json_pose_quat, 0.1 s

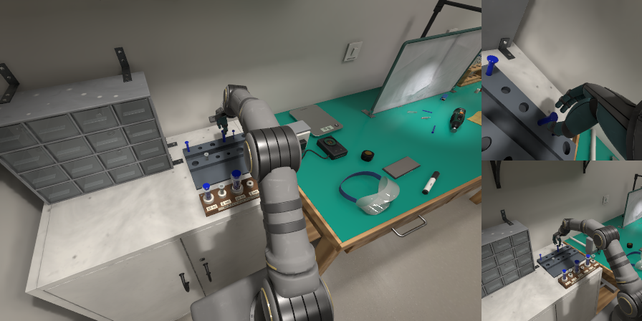R 655 -88 79, 0 0 -100, 100 -1 0, 27, tips 13 19 104, 20 59 105, 5 59 105. Base. Head -24 46. Camera 14 126 603, 63 -28 -72, -41 -91 0
{"arm": {"position": [0.655, -0.088, 0.079], "rotation": [0.001, 0.711, 0.703, -0.001], "gripper": 0.027, "thumb": [0.013, 0.019, 0.104], "index": [0.020, 0.059, 0.105], "middle": [0.005, 0.059, 0.105]}, "base": [0.000, 0.000, 0.000], "head": [-0.420, 0.803]}

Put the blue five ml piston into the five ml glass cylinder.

{"arm": {"position": [0.655, -0.088, 0.064], "rotation": [0.001, 0.711, 0.703, 0.000], "gripper": 0.019, "thumb": [0.013, 0.024, 0.104], "index": [0.020, 0.054, 0.105], "middle": [0.005, 0.055, 0.105]}}
